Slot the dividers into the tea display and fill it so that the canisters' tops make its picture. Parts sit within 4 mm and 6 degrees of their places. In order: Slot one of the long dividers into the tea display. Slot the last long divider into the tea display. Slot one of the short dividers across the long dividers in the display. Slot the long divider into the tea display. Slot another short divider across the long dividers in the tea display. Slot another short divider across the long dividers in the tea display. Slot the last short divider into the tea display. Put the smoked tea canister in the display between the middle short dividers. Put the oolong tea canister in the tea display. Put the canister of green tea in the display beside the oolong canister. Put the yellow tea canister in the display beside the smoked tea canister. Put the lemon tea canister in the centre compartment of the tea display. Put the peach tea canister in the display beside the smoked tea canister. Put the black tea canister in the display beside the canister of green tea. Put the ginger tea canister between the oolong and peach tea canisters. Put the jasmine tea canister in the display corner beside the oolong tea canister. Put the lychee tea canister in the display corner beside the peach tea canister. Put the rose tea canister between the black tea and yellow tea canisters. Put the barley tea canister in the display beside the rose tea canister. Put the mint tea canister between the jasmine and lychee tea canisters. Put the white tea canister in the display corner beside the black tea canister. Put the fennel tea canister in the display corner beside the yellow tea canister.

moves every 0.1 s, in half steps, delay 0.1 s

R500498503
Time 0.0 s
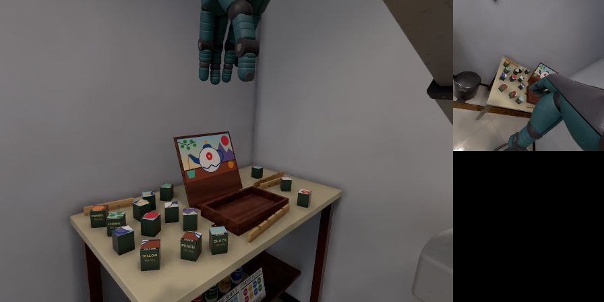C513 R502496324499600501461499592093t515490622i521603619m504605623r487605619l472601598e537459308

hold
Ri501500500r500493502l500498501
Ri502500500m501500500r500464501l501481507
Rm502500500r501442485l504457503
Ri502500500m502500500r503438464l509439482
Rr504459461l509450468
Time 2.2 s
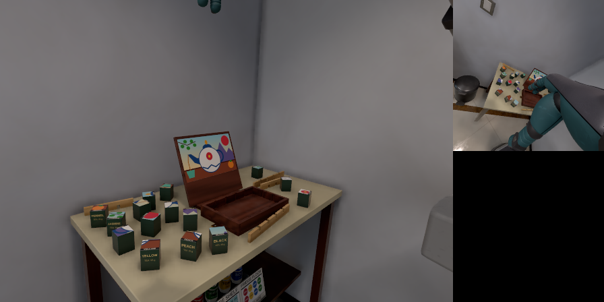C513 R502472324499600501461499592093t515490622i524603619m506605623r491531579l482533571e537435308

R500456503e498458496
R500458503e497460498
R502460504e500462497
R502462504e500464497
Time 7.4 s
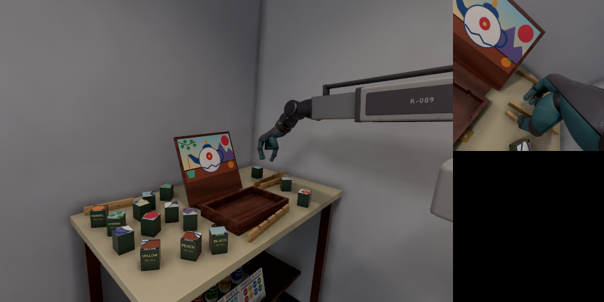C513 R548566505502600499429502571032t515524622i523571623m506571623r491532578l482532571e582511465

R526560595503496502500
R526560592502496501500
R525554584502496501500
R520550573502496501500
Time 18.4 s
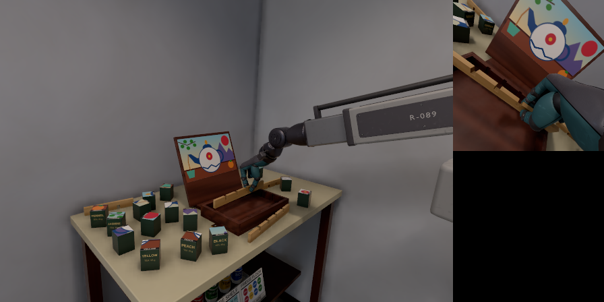C513 R527586466499600499427500568004t515536622i523554621m506554622r492528564l483531556e567528434

hold
R500504503
R503502502
R503502500
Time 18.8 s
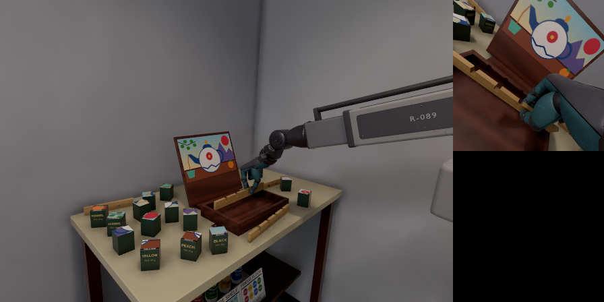C513 R527587466499600499427500568004t515536622i523554621m506554622r492528564l483531556e568530434

R500502497
R497504498
R497506500i499493497m499490495
R500506503497500500500
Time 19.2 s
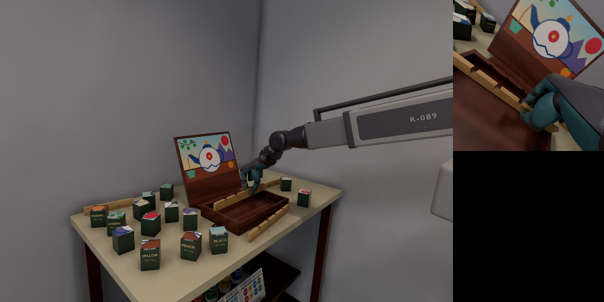C513 R527588465499600499427500568004t515536622i523554621m506554622r492528564l483531556e568531433

R499504504496498502500
hold
R502502501499500502500
R506502499499504502500
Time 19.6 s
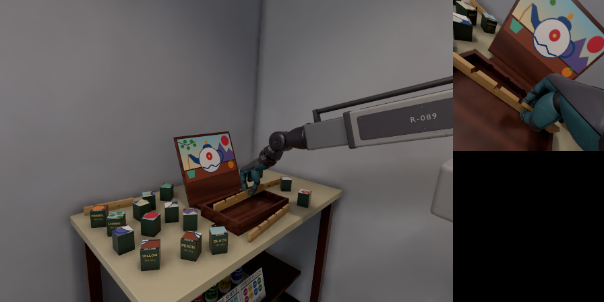C513 R526588465498600497426500568004t515535622i524554621m506554622r492528564l483531556e568531434

R504506501
R502506507499500502500
R502506507
hold
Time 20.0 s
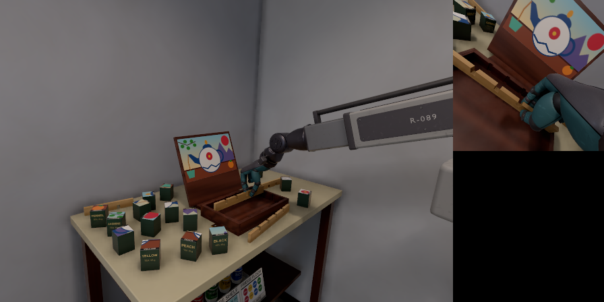C513 R527590466497600497427500568004t515535622i524554621m506554622r492528564l483531556e568532434

R502502504
hold
hold
Rt503521491i498491497m500489494
R500504503t504530485i497486495m499485491r500501499l501500501
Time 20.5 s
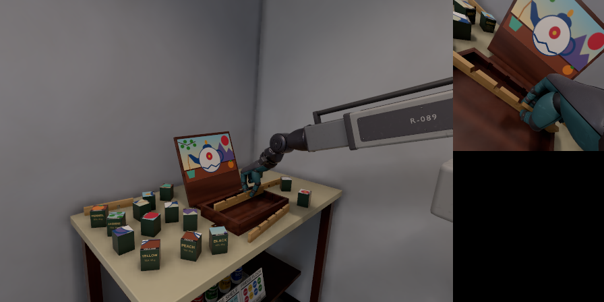C513 R527590466497600497427500568004t515535622i524554621m506554622r492528564l483531556e568533435

R502506501499500502500t504531484m499484491
R500510500t504532483i496486494
R500512503m498484491
R500512503
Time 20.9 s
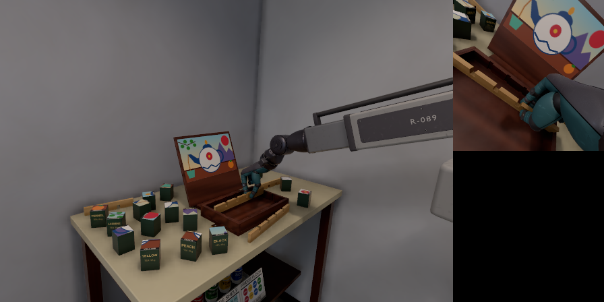C513 R527592466497600496427500568003t516535622i526553621m505553622r492529564l483531557e569534435

R502510501
R500510503
R500510503
R500508503
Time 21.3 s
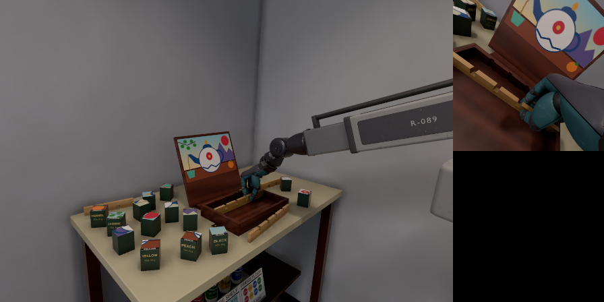C513 R527594466497600496427500568003t516535622i526553621m505553622r492529564l483531557e568536435

R502508501
hold
hold
hold
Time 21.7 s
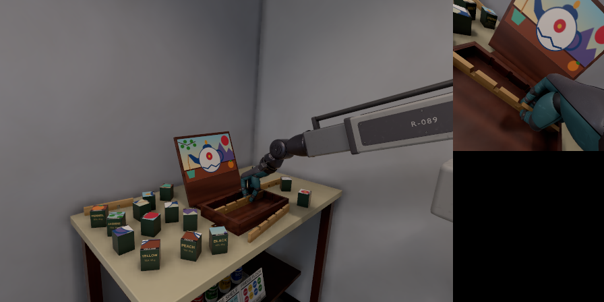C513 R527595466497600496427500568003t515536622i526553621m505553622r492529564l483531557e568537435

R500502503t502517493i497493497m500492496
R500500503t500501500i500501500m500501500r500500499l500500499
R502496501t500499500r500500499l500500499
R502492501m500501500r499500500l500500501
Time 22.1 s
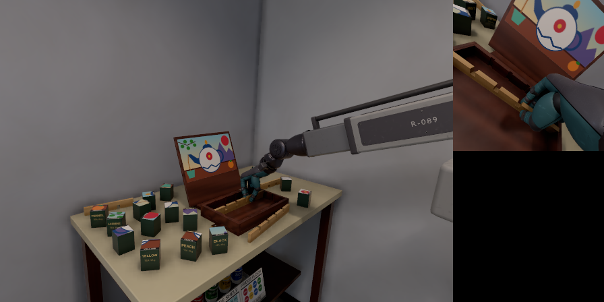C513 R527595466497600496427500568005t515534622i525555621m505554622r492529564l483531556e568537435

R500482503t500500499i500500501r500500501l500500501
R503470502t500500499i500501500m500501499
R518456506t500496499i500504501m500505499
R537448510t500493500i499509502m500509501r499501504l500499505
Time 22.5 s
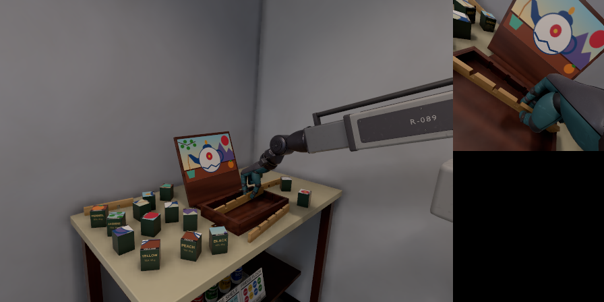C513 R527590466497600496427500568008t515533622i526556622m505556622r492529565l483531557e569534435

R562448517t500496500m501508501r499501506l500501509
R580452523t500500501i498506501l500500507
R579462522t500503500i499502500m501501500
R565472516i499500500m501500500r500501503l500500505
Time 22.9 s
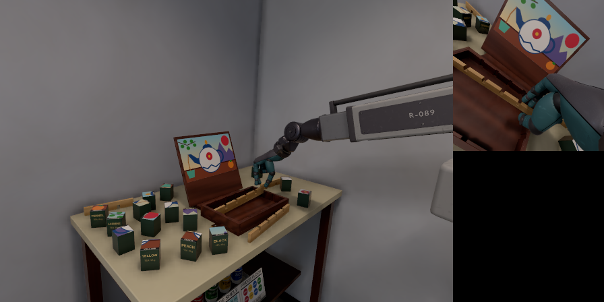C513 R541580469496600496427500568021t515529622i524565623m506564623r492530572l482531564e579525436

R548486513r500501503
R532496511r500501503
R515500506r500501503l500501502
Rl500501502
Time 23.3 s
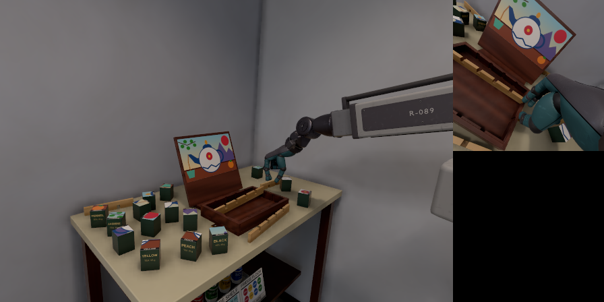C513 R550577471497600496427500568019t515531622i524564623m506564623r492531575l482531568e588521438

hold
Rr500500501l500501502
Rl500501502
B499503500
B498509500
B497515500
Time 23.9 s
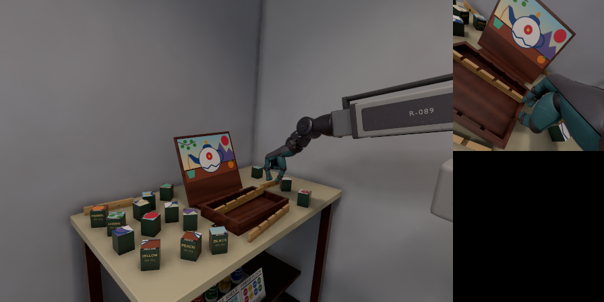C513 R549577471497600496427500569019t515531622i524564623m506564623r492532578l482532570e588521437

B496522500
B494528500
B492534500
B491539500
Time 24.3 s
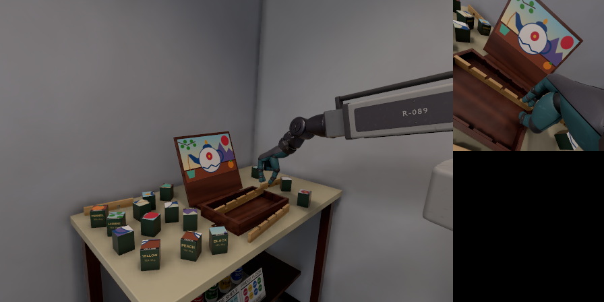C513 R541577465497600496427500569019t515531622i524564623m506564623r492532578l482532570e581521433

B491543500
B490548500
B489552500
B488556500
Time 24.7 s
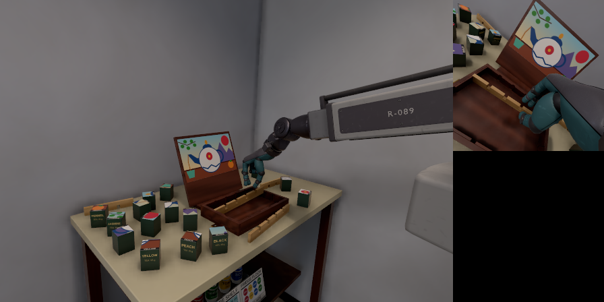C513 R525577454497600496427500569019t515531622i524564623m506564623r492532578l482532570e567521422

B488557500
B487559500
B487561500
B487561500
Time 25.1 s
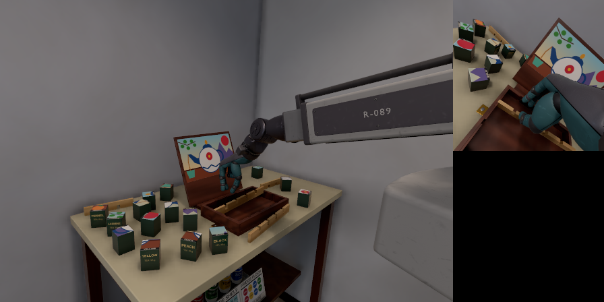C513 R505577440497600496427500569019t515531622i524564623m506564623r492532578l482532570e547521408

B487560500
B487559500
B488557500
B489554499
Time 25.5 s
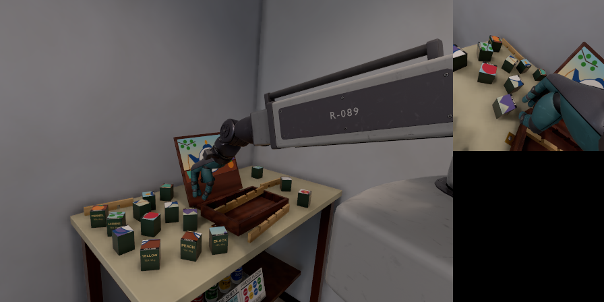C513 R484577425497600496427500569019t515531622i524564623m506564623r492532578l482532570e525521393

B489551499
B489548500
B491543500
B492537500
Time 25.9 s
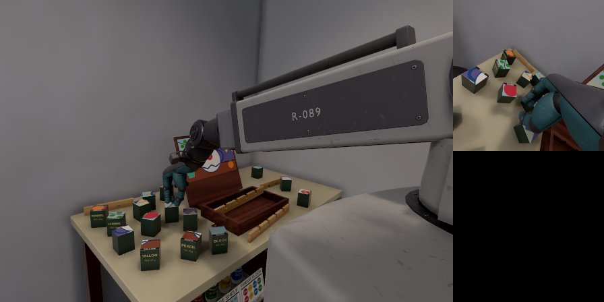C513 R466577413497600496427500569019t515531622i524564623m506564623r492532578l482532570e507521381

B493532500
B494527500
B496521500
B497514500
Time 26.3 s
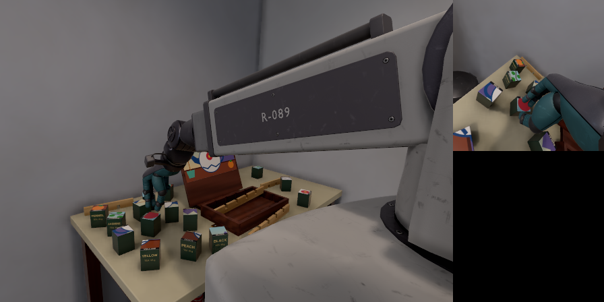C513 R456577406497600496427500569019t515531622i524564623m506564623r492532578l482532570e496521372

B498508500
hold
hold
hold
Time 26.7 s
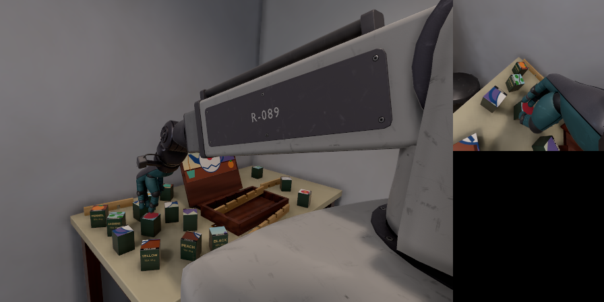C513 R453577404497600496427500569019t515531622i524564623m506564623r492532578l482532570e492521370

R506492505t500499500i500502500m500502500
R517486508502498501500
R541488516502496504500
R568496523502496507500
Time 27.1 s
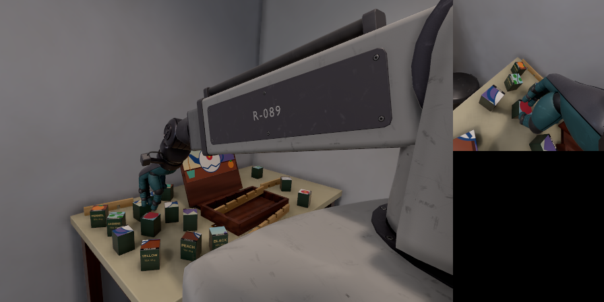C513 R456575405496600497427499568021t515530622i524566623m506566623r492532578l482532570e494520370

R590504533503494510500t500499500
R601508536504494511500
R605510536507494510500
R608510536507492510500
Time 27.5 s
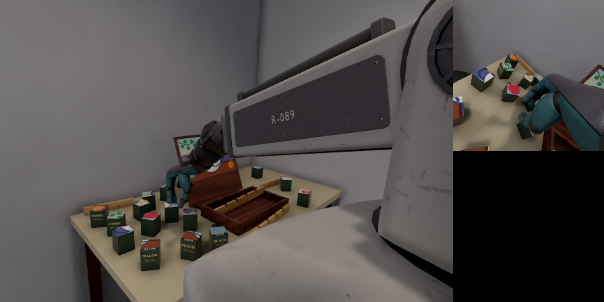C513 R474576411489599499424492565022t515529622i524566623m506566623r492532578l482532570e510522374

R608510536507492510500
R608510536507494510500
R606512535508496509500
R608512533510498510500
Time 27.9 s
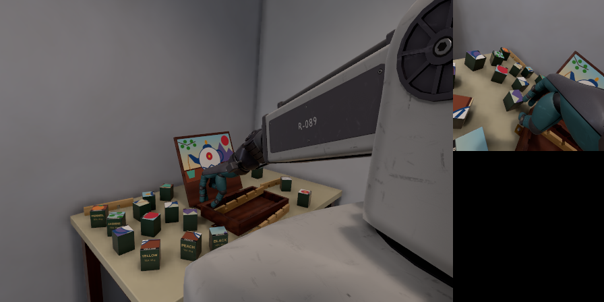C513 R497578418481598504422483561022t515529622i524566623m506566623r492532578l482532570e532526379

R607512530513498510500
R610512527514500508500
R611514526516502509500
R608514526516504509500
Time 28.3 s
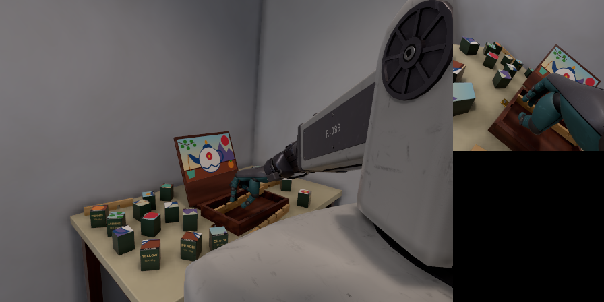C513 R519580424474596513424472558022t515529622i524566623m506566623r492532578l482532570e552531381

R596516522514502508500
R581516518512502507500
R559518514509502504500
R540520510505502504500
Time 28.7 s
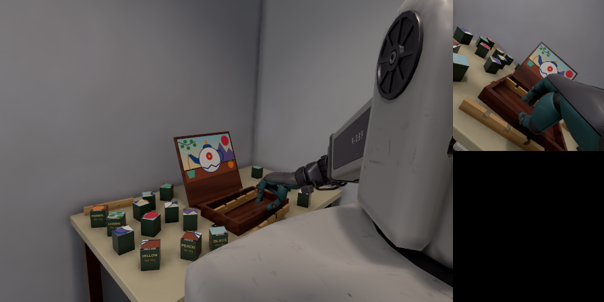C513 R538583428468592523427461556022t515529622i524566623m506566623r492532578l482532570e571537382

R518516506
R505510504
R499506502
hold
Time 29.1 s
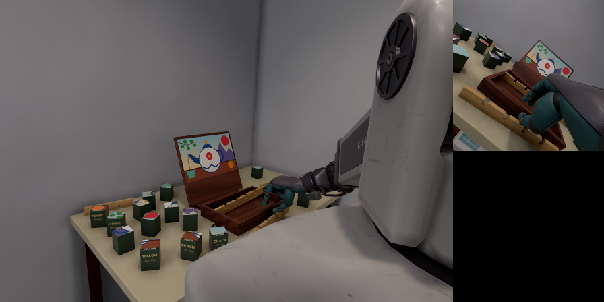C513 R542586429467591525428459556022t515529622i524566623m506566623r492532578l482532570e575541383

hold
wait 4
R497500500
hold
hold
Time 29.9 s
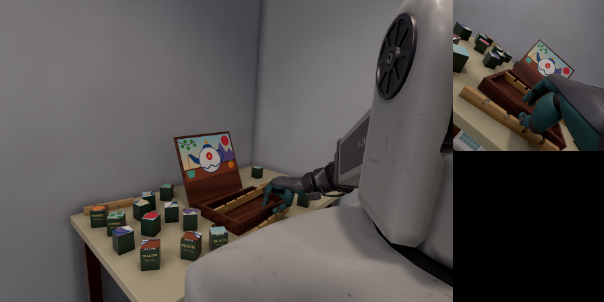C513 R542586429468591525428459556022t515529622i524566623m506566623r492532578l482532570e575541383

hold
R502504501
R503508500
R503510500
R502510497
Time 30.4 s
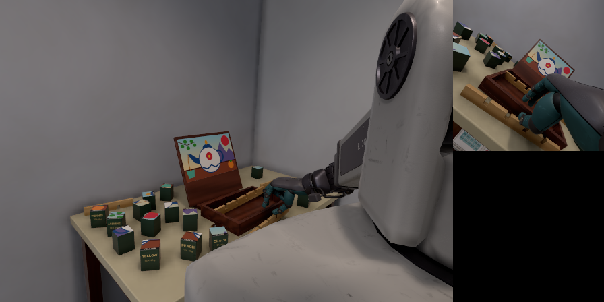C513 R542587429467591525428459556022t515529622i524566623m506566623r492532578l482532570e575542382

R502512497500502500500
R503512500
R502512501
R500512500
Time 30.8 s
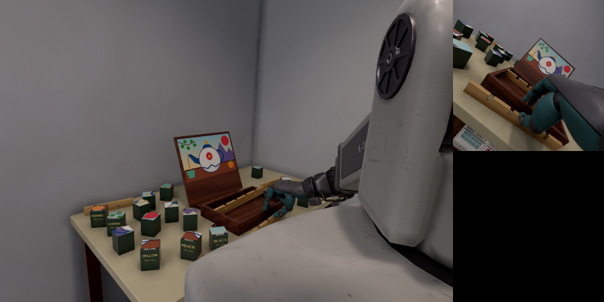C513 R543589428468591525428459556022t515529622i524566623m506566623r492532578l482532570e576544382

R500512500
R500512500
R500512500
R500512500
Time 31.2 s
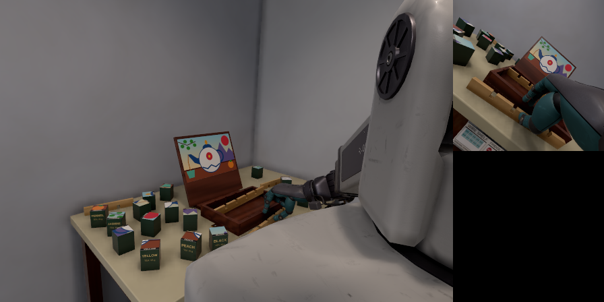C513 R543592428468591525428459556022t515529622i524566623m506566623r492532578l482532570e576546381

R502512501
R500512503
R499512502
R499514502
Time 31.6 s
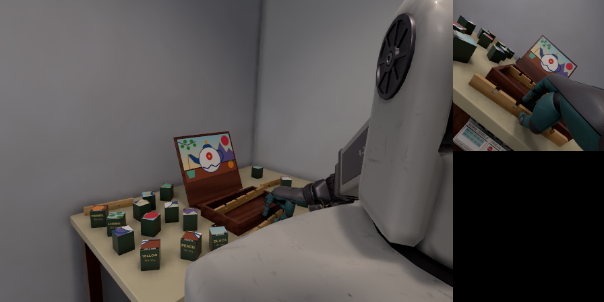C513 R543594428468591525428459556022t515529622i524566623m506566623r492532578l482532570e576548382

R500512500
R500510500
R499506502
hold
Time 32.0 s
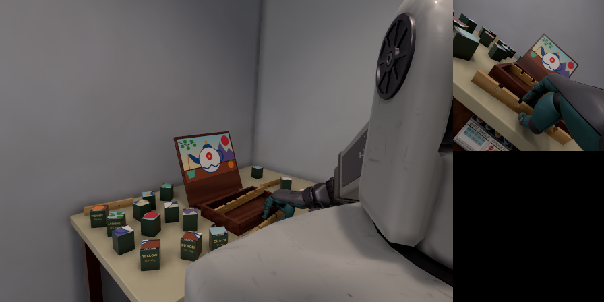C513 R543597428468591525428459556022t515529622i524566623m506566623r492532578l482532570e576550382

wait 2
Rt500502500i500496500m500498500
Rt500504500i500494499m500495500
Rt500504500i500494499
Rt500504500i500496499m500495500
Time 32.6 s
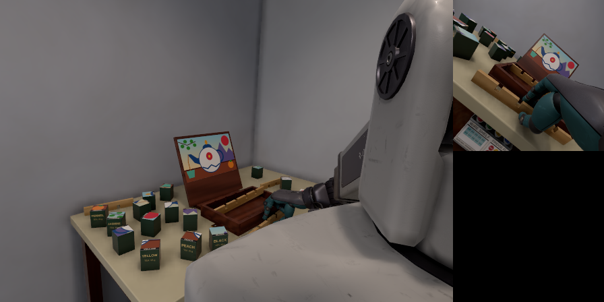C513 R543597428468591525428459556018t515531622i524563623m506564623r492532578l482532570e576550382

Rt500504500m500495500
Rt500504500m500495500
Rt500504500m500495500
Rt500499500m499500500
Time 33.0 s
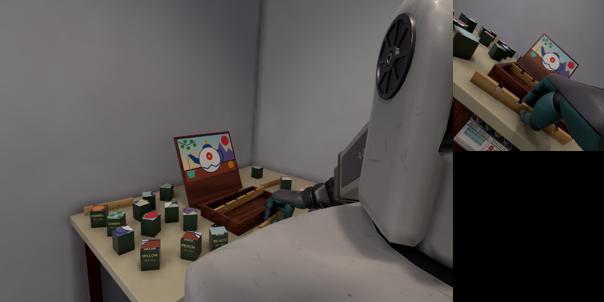C513 R543597428468591525428459556009t515535622i524559622m506559623r492532578l482532570e576550382

Rm500501500
Rt500503499i500504501m500497499
Rt500509497i499502500m500494498r500499498l501500498
Rt501513496i499499500m500492497r500499496l502499496
